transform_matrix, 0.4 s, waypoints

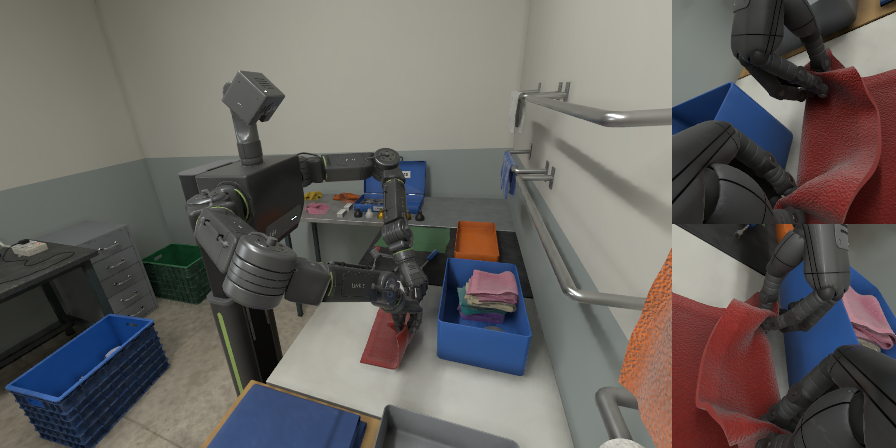R 487 -71 884, 0 0 -100, 50 87 0, 3, tips 14 28 106, 21 41 105, 4 45 106, -11 39 103, -23 40 92. L 485 42 883, 0 0 -100, -67 74 0, 0, tips 12 -33 104, 18 -46 105, 3 -46 106, -11 -40 103, -23 -42 92. Base. Camera 618 -715 1447, -38 84 -38, 92 38 -9
right matrix: -0.865 0.501 -0.002 0.487 0.501 0.865 0.000 -0.071 0.002 -0.001 -1.000 0.884; gripper: 0.003; thumb: 0.014 0.028 0.106; index: 0.021 0.041 0.105; middle: 0.004 0.045 0.106; ring: -0.011 0.039 0.103; little: -0.023 0.040 0.092
left matrix: -0.742 -0.670 -0.004 0.485 -0.670 0.742 -0.002 0.042 0.004 0.002 -1.000 0.883; gripper: 0.000; thumb: 0.012 -0.033 0.104; index: 0.018 -0.046 0.105; middle: 0.003 -0.046 0.106; ring: -0.011 -0.040 0.103; little: -0.023 -0.042 0.092
base: 0.000 0.000 0.000

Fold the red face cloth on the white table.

right matrix: -0.866 0.500 -0.002 0.488 0.500 0.866 0.000 -0.075 0.002 -0.001 -1.000 0.868; gripper: 0.000; thumb: 0.015 0.054 0.096; index: 0.016 0.030 0.100; middle: 0.004 0.038 0.102; ring: -0.011 0.038 0.102
left matrix: -0.742 -0.670 -0.004 0.487 -0.670 0.742 -0.001 0.039 0.004 0.002 -1.000 0.867; thumb: 0.014 -0.049 0.098; index: 0.017 -0.036 0.101; middle: 0.004 -0.040 0.103; little: -0.023 -0.041 0.092
base: 0.000 0.000 -0.001
